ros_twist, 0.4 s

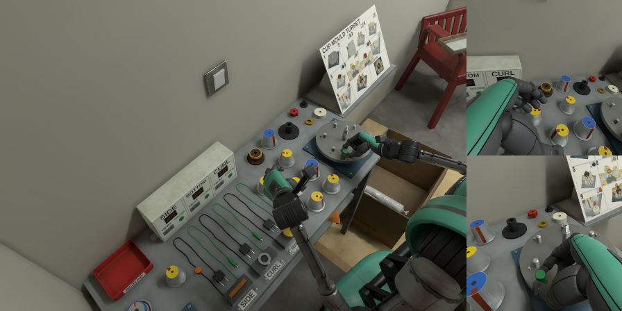R 446 -29 79, 43 54 -72, 81 -59 5, 3, tips 16 34 124, 16 59 125, 7 45 63, -10 43 56, -22 42 51. L 412 270 233, 13 -70 -71, -99 -17 -1, 67, tips 15 -6 125, 21 -88 126, 4 -88 125, -12 -88 122, -27 -90 109. Base. Camera 49 647 1000, 55 -30 -78, -58 -81 -10

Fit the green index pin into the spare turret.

right_twist: {linear: {x: 0.001, y: 0.000, z: -0.001}, angular: {x: 0.00, y: 0.00, z: 0.00}}
right_gripper: {position: 0.000}
right_thumb: {thumb_x: 0.000, thumb_y: 0.000, thumb_z: 0.000}
right_index: {index_x: 0.000, index_y: 0.000, index_z: 0.000}
right_middle: {middle_x: 0.000, middle_y: 0.000, middle_z: 0.000}
right_ring: {ring_x: 0.000, ring_y: 0.000, ring_z: 0.000}
right_little: {little_x: 0.000, little_y: 0.000, little_z: 0.000}
left_twist: {linear: {x: 0.000, y: 0.000, z: 0.000}, angular: {x: 0.00, y: 0.00, z: 0.00}}
left_gripper: {position: 0.096}
left_thumb: {thumb_x: 0.000, thumb_y: 0.038, thumb_z: -0.004}
left_index: {index_x: 0.006, index_y: -0.038, index_z: -0.003}
left_middle: {middle_x: 0.005, middle_y: -0.042, middle_z: 0.000}
left_ring: {ring_x: 0.006, ring_y: 0.113, ring_z: -0.125}
left_little: {little_x: 0.015, little_y: 0.126, little_z: -0.099}
cmd_vel: {linear: {x: 0.000, y: 0.000}, angular: {z: 0.000}}
